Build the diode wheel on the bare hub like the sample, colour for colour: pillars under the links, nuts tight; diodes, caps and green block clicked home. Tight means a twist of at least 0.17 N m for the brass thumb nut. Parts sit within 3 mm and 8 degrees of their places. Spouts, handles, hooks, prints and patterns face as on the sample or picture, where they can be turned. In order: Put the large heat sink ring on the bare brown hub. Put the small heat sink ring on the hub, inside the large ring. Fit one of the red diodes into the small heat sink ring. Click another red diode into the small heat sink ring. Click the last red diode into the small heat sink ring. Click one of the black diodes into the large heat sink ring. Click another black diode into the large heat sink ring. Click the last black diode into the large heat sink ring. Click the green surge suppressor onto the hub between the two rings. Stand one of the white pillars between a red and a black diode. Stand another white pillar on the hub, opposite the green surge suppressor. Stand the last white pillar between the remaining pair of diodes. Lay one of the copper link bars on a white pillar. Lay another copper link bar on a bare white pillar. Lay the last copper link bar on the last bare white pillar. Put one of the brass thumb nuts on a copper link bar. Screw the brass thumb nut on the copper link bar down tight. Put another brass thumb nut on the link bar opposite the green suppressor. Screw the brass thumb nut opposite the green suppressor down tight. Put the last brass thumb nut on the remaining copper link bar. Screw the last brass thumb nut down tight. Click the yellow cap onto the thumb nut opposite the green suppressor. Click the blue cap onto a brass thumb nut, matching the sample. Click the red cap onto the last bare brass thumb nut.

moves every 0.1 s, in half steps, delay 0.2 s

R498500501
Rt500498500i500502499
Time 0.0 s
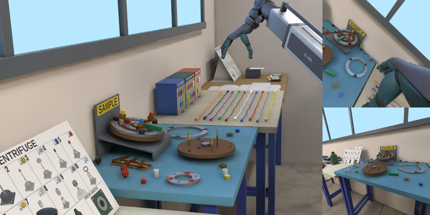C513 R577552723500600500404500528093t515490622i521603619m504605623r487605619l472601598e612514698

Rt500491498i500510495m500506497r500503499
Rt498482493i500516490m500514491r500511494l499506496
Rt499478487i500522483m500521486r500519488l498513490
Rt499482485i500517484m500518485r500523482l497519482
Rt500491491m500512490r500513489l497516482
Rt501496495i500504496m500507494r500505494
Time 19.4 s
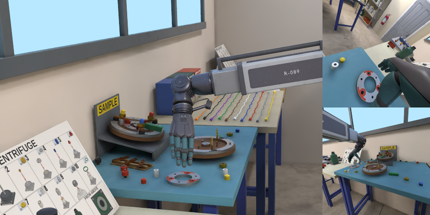C513 R514616586495600501497501400093t515483618i521611614m504613619r488614615l471609593e538562609

R497518499
R499510503
R499504503
R499502503
hold
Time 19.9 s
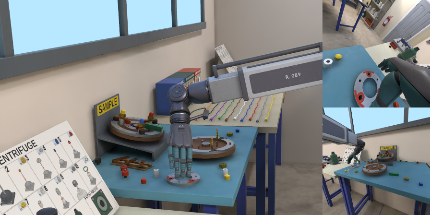C513 R513622582495600500500500400093t515483618i521611614m504613619r488614615l471609593e536567607

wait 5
R499500503
hold
hold
R499506504
R499514504
R499520503
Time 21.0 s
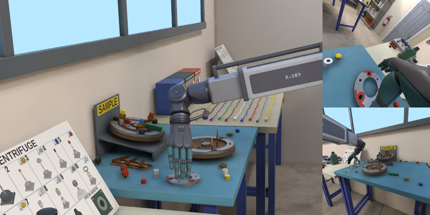C513 R512622582495600500500500400093t515483618i521611614m504613619r488614615l471609593e536568607

R499524503
R501522502
R501518502
R499512503
R498508501
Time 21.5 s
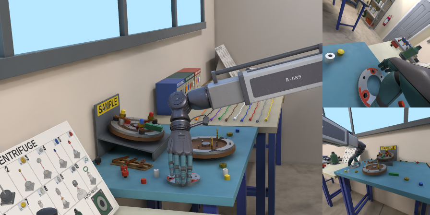C513 R513628583495600500500500400093t515483618i521611614m504613619r488614615l471609593e536572607

hold
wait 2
Rt500504502i500497502m500496502r500497502l500492506
Rt500505503i500495503m500494503r500495503l500491506
Ri500495503r500495503
Ri500495503m500495503r500495503l500496502
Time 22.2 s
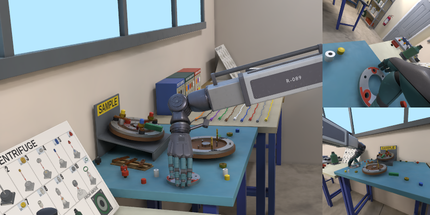C513 R512629583495600500500500400093t515483618i521611615m504612619r488613615l471607595e535574607

Ri500495503m500496502r500495502
Rt500502501i500495502m500495501r500494501l501500500
Rt500504501i500499500m500494500r500495500l500501499
Rt500505501r500495500
Rt500501500m500499500
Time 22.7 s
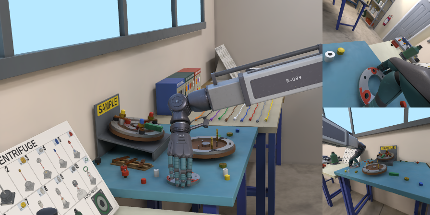C513 R512629582495600500500500400093t515488621i521604619m504606623r488604619l472599600e535574607

Rt501512502i500494502m500496501l500498502
Rt501524503i500489504m500492502r500496501
Rt501534502i499485504m500489502r500494501
R499502503m500488502
R499500503t501535502i499484504m500487501l500498501
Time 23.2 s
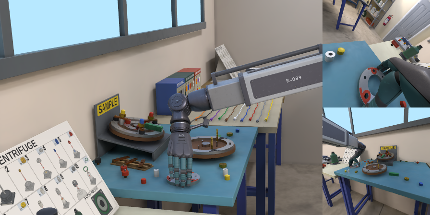C513 R512629583495600500500500400093t515490622i521603619m504604622r488600619l472598600e535573607

hold
Rt500535501
R499498503r501495501
R499496503
R501494502
R501488502
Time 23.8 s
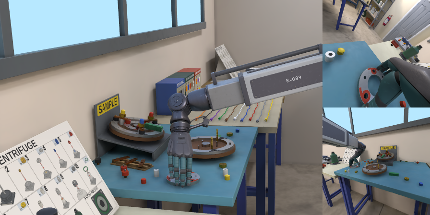C513 R512629583495600500500500400093t515490622i521601620m504603623r487599619l472596602e535573607

R499478503
R499468504
R503452510500502500500
R506438519500504500500
R514432536499508498500t499535501i499486503m501488501
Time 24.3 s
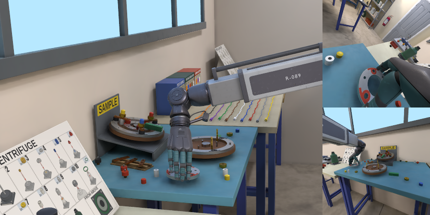C513 R513623583495600500500500400093t515490622i521601620m504603623r487599619l472596602e536569607

R522432554499510498500
R531440576500514500500
R537450595500518500500
R540466605500522500500
R541478608500522500500
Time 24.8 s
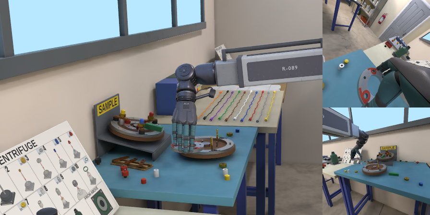C513 R517607595495600500491500400093t515490622i521601620m504603623r487599619l472596602e543555617

R542488610502522499500
R542496610501522497500
R542508610501522497500
R541520607502520499500t498535501r501494501
R534534586502516499500
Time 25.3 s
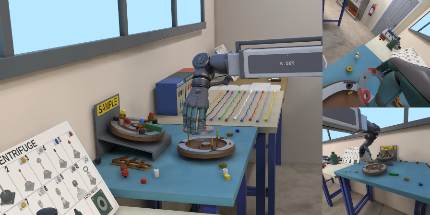C513 R530601627495600501469499405093t515490622i521601620m504603623r487599619l472596602e558550639

R522546562502512499500
R512546536502508499500
R506540517
R501530508
R499520503
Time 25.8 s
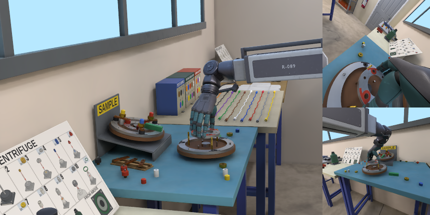C513 R537610644495600501458499409093t514490622i521601620m504603623r488599619l472596602e567558655

R498512501
hold
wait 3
Rt500535501i499487503
hold
hold
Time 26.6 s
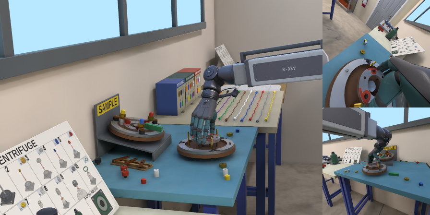C513 R537615645495600502458500409093t514490622i521601620m504603623r488599619l472596602e567562655

R500504500499502498500
R499508498
R497508499497500499500
R498508501
R499508503
R498508501
R498508501
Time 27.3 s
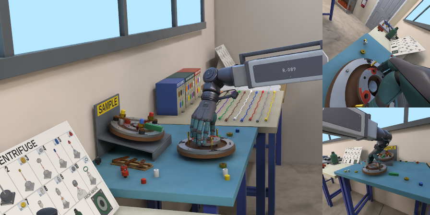C513 R537617645496600501457499410093t514490622i521601620m504603623r488599619l472596602e566564655

R500510500
R500512500
R500512500
R499508503
R499504503
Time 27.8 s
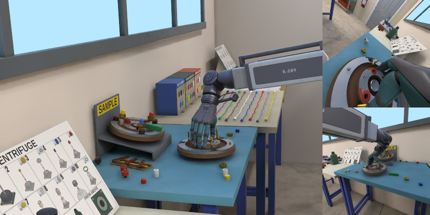C513 R537620645496600501457499410093t514490622i521601620m504603623r488599619l472596602e566566655

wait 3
Ri499488503r501493501
hold
hold
Rt500518503i499494502m500494501r500497501
Rt499500500i500499500m500501500r500501500
Rt500499500i500501500l500501500
Rm500501500r500501500
Rt500500499i500501500m500501500r500501500l500501499
Rt500500499m500501500r500501500l500502499
Rt500496497i500504498m500504498r500503500l500503498
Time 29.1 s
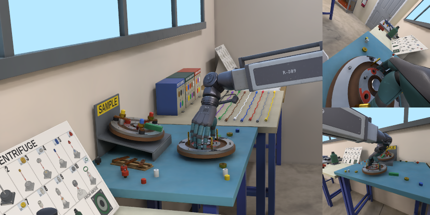C513 R537621645496600501457499410093t514488621i521603619m504604623r487601619l472596601e566567656

Rt500496497r500503500
Ri500503498r500503500l500502499
Rt501500500i500502498m500502499r500505499l500504498
R498498501t501501501r500506498l500505497
R498492501i500501499
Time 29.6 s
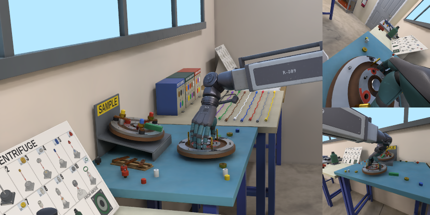C513 R537621645496600501457499410093t514484618i521607618m504608621r487605619l472600600e566567656

R493484498500504500500t500501501l500504497
R486478494500508500500
R472476486499516498500
R457480478499526498500
R440484471500534500500
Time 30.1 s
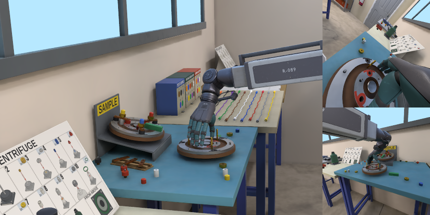C513 R535618644496600501453499412093t515485619i521608616m504610620r487610617l472606595e566564655

R425490463500544500500
R422494460498546501500
R429498464498542501500
R441500473498534501500
R453500477498528501500
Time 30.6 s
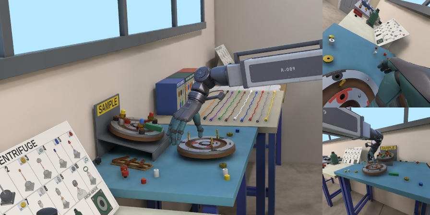C513 R517614634499600501425500434093t515485619i521608616m504610620r487610617l472606595e559561644

R465500484501520502500
R478500490501512502500
R488502495500506500500
R496502499500502500500
hold
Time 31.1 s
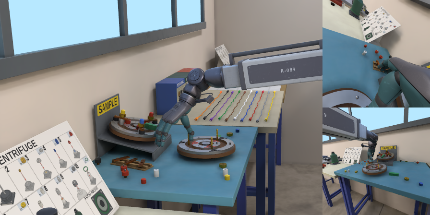C513 R508614629499600501413500450093t515485619i521608616m504610620r487610617l472606595e553561635

hold
hold
Rt500501501i501499501m501499500r500495501l500498501
Rt500503502i502497502m501498501r500468503l501483508
Rt500504502i502496502m502497502r502438488l504455506
Rt500504502m502496502r503434466l508437487
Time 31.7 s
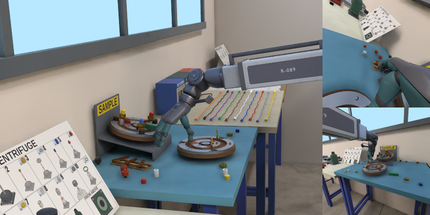C513 R507614629499600501413500451093t515486620i522608617m504609620r487606618l472604596e553561635

Ri501498501r503456460l509448469
Rr501483474l506473471
Rr501496488l503493487
hold
R496500499500502500500t500503500i500497501m500496500r501499497l502499496
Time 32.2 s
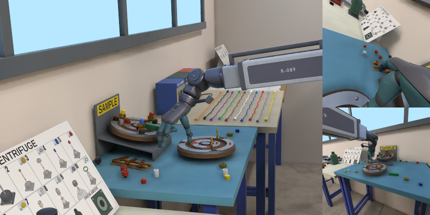C513 R507614629499600501413500451093t515490622i524604619m506605623r490532582l480535578e553561635

R491500497500504500500t500507500i500494502m500492500
R480500492500508500500t500509499i500491502m500490500
R470500486498512501500t500510499i500490502m500489500
R455500479498516501500t500510500i500492502m500489500
R443500472500522500500t500511500i500493501m500489500
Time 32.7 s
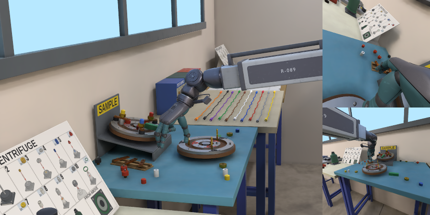C513 R505614628499600501411500455082t515499622i524596621m506596623r492531578l481533571e551561633

R428500465500528500500t500510500i500492501m500489500
R415500458498534501500t500508500i500490500m500489500
R405500453498538501500t500506500i500489500m500489500
R402500452500540500500t500506500i500489500m500495500
R410504456501536502500t500506500i500495500m500495500
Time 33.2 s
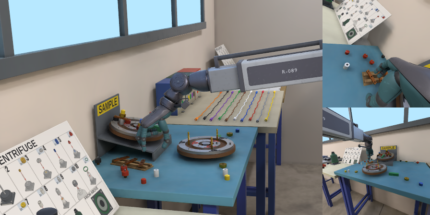C513 R488614619500600500403500476054t515512622i524584623m506580623r492531578l482533571e538561622

R424508461499530503500t500506500i500495500
R445512472499522503500t500496500i500499500m500499500
R460518481500516500500t500501499i499496500m500497499r500500498l501500499
R475520489500510500500t500501500i500499500m500499500r499500500l501500500
R489518497i500499500
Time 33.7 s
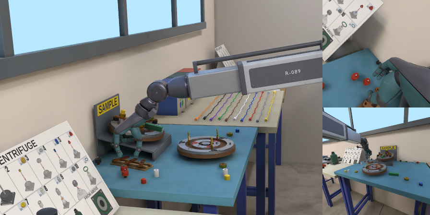C513 R466616607500600500400500508039t515518622i524573623m506572623r492531578l482533571e519563607

R496512501t500504500
R498508501i500498500m500498500r500500499
Rt501511498i499494500m500495499r501499496l501499498
R501502502t500502500i500500501m500501500r500500499l501500500
Ri500502500
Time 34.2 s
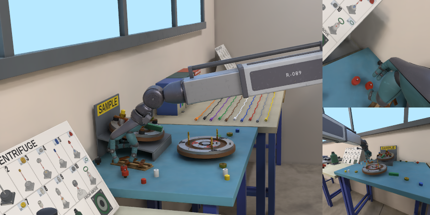C513 R463620606500600500401500511033t515522622i524571623m506570623r491531578l482532570e516566604

R501500502500502500500l500501502
hold
hold
hold
R499506503
R499512503
